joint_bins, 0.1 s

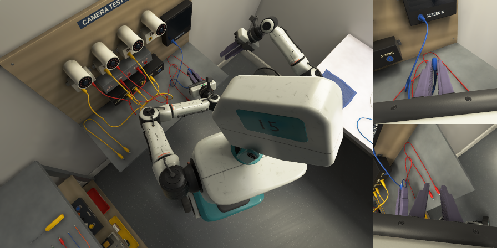R joints 74 45 -58 74 98 -82 -135, 598 -210 158, 19 54 -82, -28 -77 -58, 26. L joints 69 7 -96 98 -1 -95 -82, 584 -16 107, 93 8 -35, 9 -100 0, 11. Torso joints 342. Base. Camera 2 248 1038, 31 -15 -94, -32 -95 4

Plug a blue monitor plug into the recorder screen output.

128 128 128 128 128 128 128 52 125 132 129 128 127 120 133 0 128 128 128 128
